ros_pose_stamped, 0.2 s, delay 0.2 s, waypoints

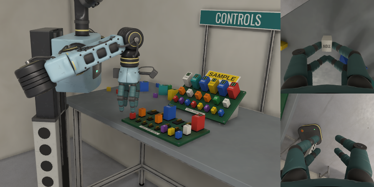R 297 -383 223, 0 0 -100, -10 -99 0, 36, tips 18 -26 131, 19 26 131, -19 26 131, -19 -26 131. L 216 595 52, 0 0 -100, 92 38 0, 15, tips 19 15 130, 19 -17 131, -19 -5 126, -19 4 126. Base. Camera 379 -1309 541, -5 96 -28, 100 6 2
right_pose: {position: {x: 0.2965, y: -0.3831, z: 0.2232}, orientation: {x: 0.999, y: -0.052, z: -0.001, w: 0.002}}
right_gripper: {position: 0.0360}
right_thumb: {thumb_x: 0.0181, thumb_y: -0.0261, thumb_z: 0.1306}
right_index: {index_x: 0.0186, index_y: 0.0262, index_z: 0.1310}
right_middle: {middle_x: -0.0186, middle_y: 0.0261, middle_z: 0.1308}
right_ring: {ring_x: -0.0186, ring_y: -0.0258, ring_z: 0.1310}
left_pose: {position: {x: 0.2163, y: 0.5948, z: 0.0524}, orientation: {x: -0.557, y: -0.831, z: 0.001, w: 0.001}}
left_gripper: {position: 0.0150}
left_thumb: {thumb_x: 0.0186, thumb_y: 0.0146, thumb_z: 0.1296}
left_index: {index_x: 0.0186, index_y: -0.0166, index_z: 0.1306}
left_middle: {middle_x: -0.0186, middle_y: -0.0055, middle_z: 0.1262}
left_ring: {ring_x: -0.0186, ring_y: 0.0042, ring_z: 0.1261}
base: {forward: 0.0000, left: 0.0000, turn_left: 0.000}

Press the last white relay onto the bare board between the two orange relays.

right_pose: {position: {x: 0.2975, y: -0.3835, z: 0.2228}, orientation: {x: 0.999, y: -0.052, z: -0.001, w: 0.001}}
right_gripper: {position: 0.0357}
right_middle: {middle_x: -0.0186, middle_y: 0.0253, middle_z: 0.1307}
right_ring: {ring_x: -0.0186, ring_y: -0.0261, ring_z: 0.1311}
left_pose: {position: {x: 0.2388, y: 0.5453, z: 0.0790}, orientation: {x: -0.558, y: -0.830, z: 0.002, w: 0.001}}
left_gripper: {position: 0.0010}
left_thumb: {thumb_x: 0.0186, thumb_y: -0.0105, thumb_z: 0.1161}
left_index: {index_x: 0.0186, index_y: 0.0233, index_z: 0.1037}
left_middle: {middle_x: -0.0186, middle_y: 0.0207, middle_z: 0.1076}
left_ring: {ring_x: -0.0186, ring_y: -0.0212, ring_z: 0.1076}
base: {forward: 0.0002, left: 0.0000, turn_left: -0.001}
